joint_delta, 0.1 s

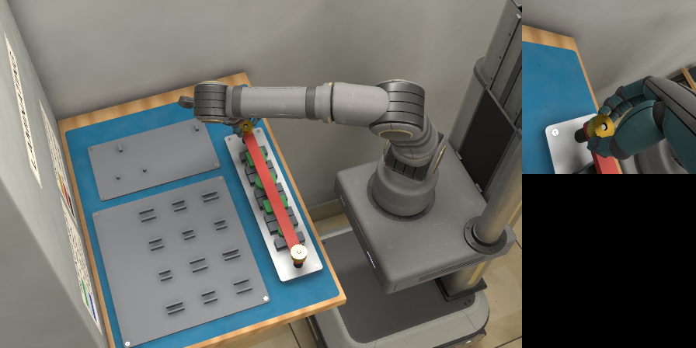R joints 138 -23 112 92 -11 98 118, 366 -154 882, 0 0 -100, -83 -56 0, 26, tips 12 19 105, 20 57 104, 5 57 105. Torso joints 338. Base. Camera 614 655 1980, -18 -52 -83, -94 33 0

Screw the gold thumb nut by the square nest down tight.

R471533501523462473480503t501498500i500503501m500502500 B500500500
